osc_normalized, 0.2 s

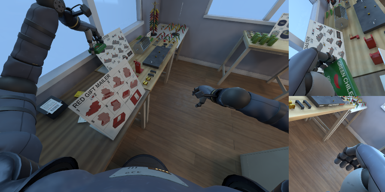R 472 -257 962, 11 5 -99, 99 -1 10, 60, tips 15 10 124, 21 85 125, 4 85 125, -13 85 122, -27 87 109. L 640 308 1154, 2 -6 -100, -100 9 -2, 94, tips 15 8 124, 21 -102 125, 4 -100 125, -12 -100 122, -28 -98 106. Base. Head 5 52. Camera 128 5 1405, 61 5 -79, 9 -100 0

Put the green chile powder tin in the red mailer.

[0.002, 0.003, 0.000, 0.000, 0.000, 0.000, -0.24, 0.000, 0.000, 0.000, 0.000, 0.000, 0.000, 0.000, 0.000, 0.000, 0.000, 0.000, 0.000, 0.000, 0.000, 0.000, 0.000, 0.007, 0.000, 0.000, 0.000, 0.000, -0.65, 0.000, 0.000, 0.000, 0.000, 0.000, 0.000, 0.000, 0.000, 0.000, 0.000, 0.000, 0.000, 0.000, 0.000, 0.000, -0.128, -0.004, 0.107, 0.000, 0.000]
